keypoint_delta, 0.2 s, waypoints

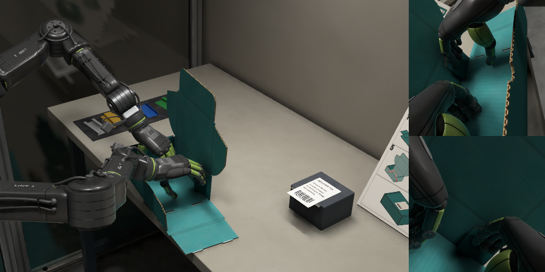R -45 921 1313, 36 91 21, 79 -42 46, 56, tips 15 10 125, 21 82 125, 4 80 125, -13 84 122, -27 85 109. L -132 942 1405, 1 100 1, -90 0 44, 41, tips 15 -20 124, 21 -76 125, 4 -75 125, -12 -76 122, -28 -78 110. Base. Camera 960, 0 50 86, 100 -1 0

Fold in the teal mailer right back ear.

R501480491494501496502499500t500500500i500499500m500504501r500500500l500499500 L498510501512500493486500507t503496500i500502500m500500500r500500500l500500500 B500500500
